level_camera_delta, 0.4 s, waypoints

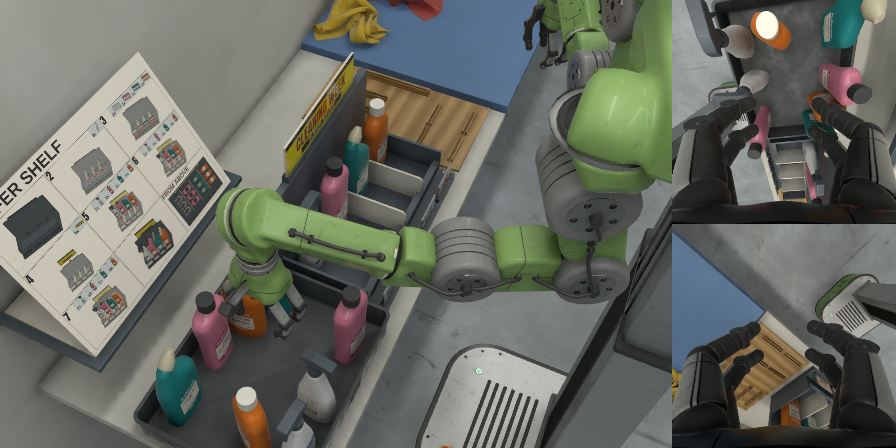R 474 1099 1338, 0 100 0, 33 0 -94, 50, tips 19 -33 146, 18 33 147, -18 33 147, -18 -33 146. L -111 1032 615, 0 100 1, -83 -1 56, 59, tips 19 38 147, 18 -38 146, -18 -38 147, -18 38 146. Base. Camera 1311, 0 79 61, 100 0 0

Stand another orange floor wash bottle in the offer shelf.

R500500500500500500501t500500500i500500500m500500500r500500500 L469543410499547501501t500499499i500499500m500500500r500501500 B500500500
